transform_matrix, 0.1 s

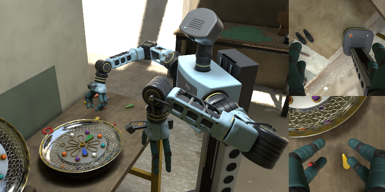R 476 -329 124, 31 32 -90, 72 -69 0, 37, tips 19 -27 131, 19 26 131, -19 27 131, -19 -27 131. L 352 324 334, 0 0 -100, 0 -100 0, 112, tips 19 66 131, 19 -66 131, -19 -66 131, -19 66 131. Base. Camera 567 944 919, -24 -83 -50, -96 27 1
right matrix: 0.621 0.721 0.308 0.476 0.647 -0.693 0.318 -0.329 0.443 0.002 -0.897 0.124; gripper: 0.037; thumb: 0.019 -0.027 0.131; index: 0.019 0.026 0.131; middle: -0.019 0.027 0.131; ring: -0.019 -0.027 0.131
left matrix: 1.000 0.000 -0.003 0.352 0.000 -1.000 -0.002 0.324 -0.003 0.002 -1.000 0.334; gripper: 0.112; thumb: 0.019 0.066 0.131; index: 0.019 -0.066 0.131; middle: -0.019 -0.066 0.131; ring: -0.019 0.066 0.131
base: 0.000 0.000 0.000

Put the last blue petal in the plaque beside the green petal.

right matrix: 0.647 0.696 0.311 0.451 0.629 -0.718 0.299 -0.415 0.431 0.002 -0.902 0.106; index: 0.019 0.027 0.131
left matrix: 1.000 0.000 -0.002 0.352 0.000 -1.000 -0.001 0.324 -0.002 0.001 -1.000 0.334
